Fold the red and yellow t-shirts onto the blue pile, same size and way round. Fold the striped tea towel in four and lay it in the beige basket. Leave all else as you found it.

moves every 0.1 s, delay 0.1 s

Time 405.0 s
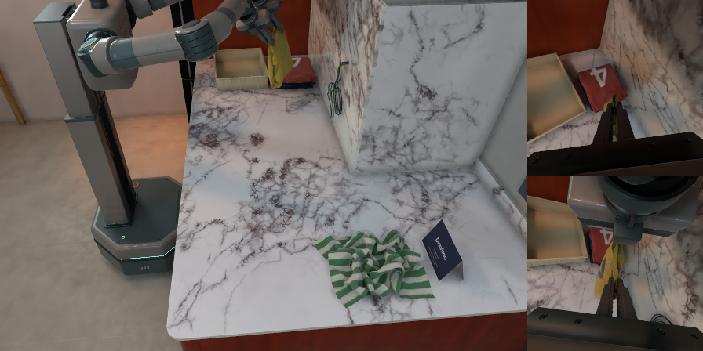C542 R509666639546576546589463473008e452616528 L519666671545583534589463473009e445623721

B515523493
B513519494
B510514495
B507510497
B504506498
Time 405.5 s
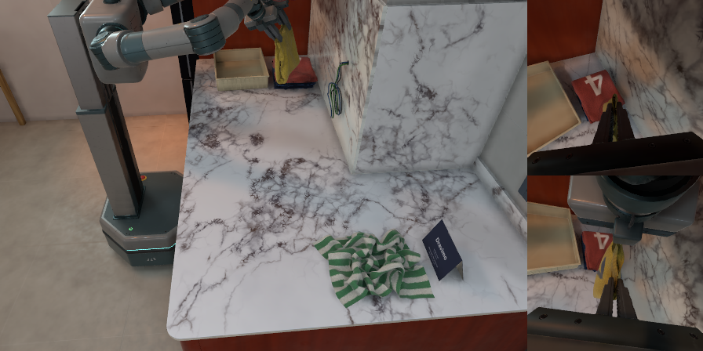C542 R516666646547576545588463471008e455615536 L526666678546583532588463471009e453623729

hold
hold
hold
hold
hold
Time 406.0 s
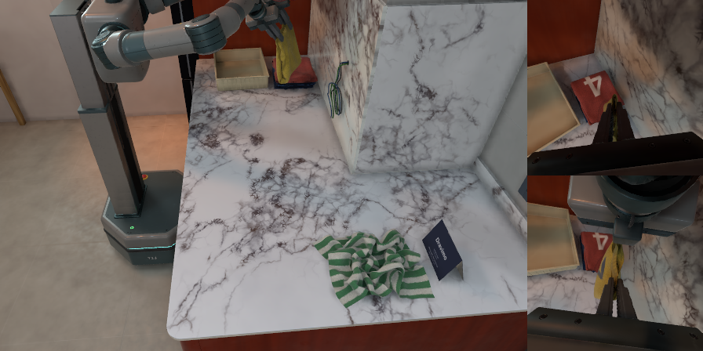C542 R516666646547576545588463471008e455616536 L527666678546583533588463470009e453623729

hold
hold
hold
hold
hold
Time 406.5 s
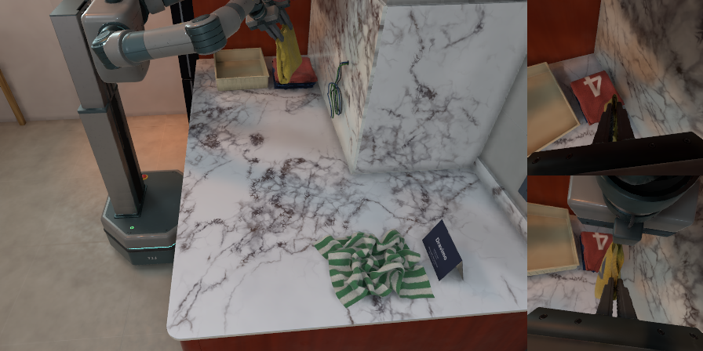C542 R516666647547576545588463471008e455616536 L527666678546583533588463470009e453623729

hold
hold
hold
R499499503501503501500 L501499502501503501500
R498499507502506503500 L505499504502506503500
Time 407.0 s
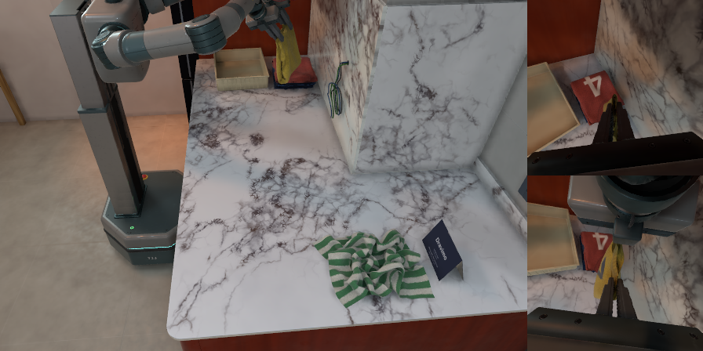C542 R516666647547576545588463470008e455616537 L527666678546583533588463470009e453623729

R498500512504510505500 L509499507504509505500
R498500517505512506500 L512500510505512506500
R498500519505514507500 L514500511505514507500
R498500522505515508500 L514500512505515507500
R498500523506515508500 L513500513506516508500
